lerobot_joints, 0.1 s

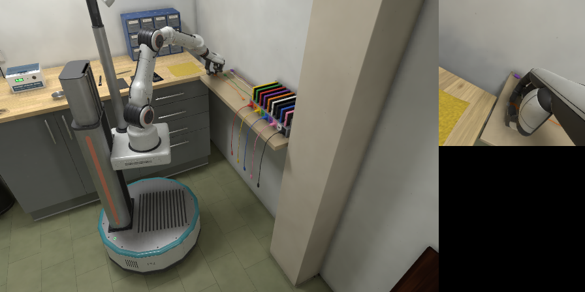R joints -53 22 92 -43 37 53, 526 542 909, 1 15 -99, 96 27 5, 1, tips 21 50 155, 27 80 158, 9 64 89, -14 61 79, -31 59 72. Torso joints 392. Base. Camera 241 -1273 1728, 13 78 -61, 98 -18 -1
{"j1.pos": -52.6, "j2.pos": 22.4, "j3.pos": 92.3, "j4.pos": -43.1, "j5.pos": 37.5, "j6.pos": 53.2, "grip.pos": 1, "thumb_x.pos": 20.8, "thumb_y.pos": 50.0, "thumb_z.pos": 155.5, "index_x.pos": 26.8, "index_y.pos": 80.1, "index_z.pos": 157.6, "middle_x.pos": 9.0, "middle_y.pos": 63.9, "middle_z.pos": 88.8, "ring_x.pos": -14.3, "ring_y.pos": 61.3, "ring_z.pos": 79.4, "little_x.pos": -31.1, "little_y.pos": 59.4, "little_z.pos": 72.2, "t1.pos": 391.6, "forward.pos": 0.0, "left.pos": 0.0, "turn_left.pos": 0.0}

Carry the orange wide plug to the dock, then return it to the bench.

{"j1.pos": -52.5, "j2.pos": 22.3, "j3.pos": 92.8, "j4.pos": -43.2, "j5.pos": 36.5, "j6.pos": 54.1, "grip.pos": 0, "thumb_x.pos": 22.3, "thumb_y.pos": 61.5, "thumb_z.pos": 149.8, "index_x.pos": 28.3, "index_y.pos": 69.1, "index_z.pos": 151.5, "middle_x.pos": 9.0, "middle_y.pos": 64.0, "middle_z.pos": 88.8, "ring_x.pos": -14.5, "ring_y.pos": 61.7, "ring_z.pos": 79.0, "little_x.pos": -30.5, "little_y.pos": 59.4, "little_z.pos": 72.2, "t1.pos": 391.6, "forward.pos": 0.0, "left.pos": -0.2, "turn_left.pos": 0.0}
